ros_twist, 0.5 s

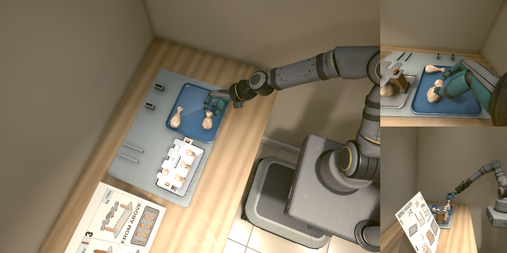R 519 -40 111, 18 60 -78, 93 -36 -5, 8, tips 12 23 105, 13 52 105, 5 37 56. Base. Camera 381 303 964, 20 -30 -93, -93 -37 -8

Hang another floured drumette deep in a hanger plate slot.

twist: {linear: {x: 0.072, y: 0.027, z: 0.027}, angular: {x: -0.27, y: 0.19, z: -0.27}}
gripper: {position: 0.000}
thumb: {thumb_x: 0.000, thumb_y: 0.000, thumb_z: 0.000}
index: {index_x: 0.000, index_y: 0.000, index_z: 0.000}
middle: {middle_x: 0.000, middle_y: 0.000, middle_z: 0.000}
cmd_vel: {linear: {x: 0.000, y: 0.000}, angular: {z: 0.000}}
